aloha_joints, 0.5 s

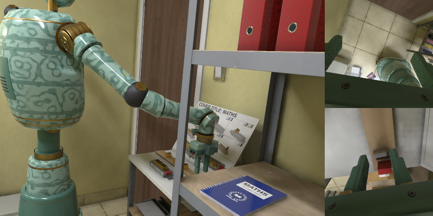R joints 28 48 -14 46 78 -92 102, 393 -597 56, -1 0 -100, 99 -14 -1, 34. L joints 33 119 -18 134 -94 73 12, 332 391 466, 43 -3 -90, -3 -100 2, 110. Torso joints 508. Base. Camera -382 -1201 481, 66 73 -19, 75 -66 7
[0.575, 2.072, -0.312, 2.332, -1.635, 1.270, 0.203, 1.00, 0.485, 0.830, -0.252, 0.809, 1.359, -1.611, 1.787, 0.31, 0.508, 0.000, 0.000, 0.000]

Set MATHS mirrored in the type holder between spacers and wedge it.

[0.575, 2.072, -0.312, 2.332, -1.635, 1.270, 0.203, 1.00, 0.537, 0.778, -0.275, 0.663, 1.293, -1.506, 1.683, 0.31, 0.508, 0.000, 0.000, 0.000]
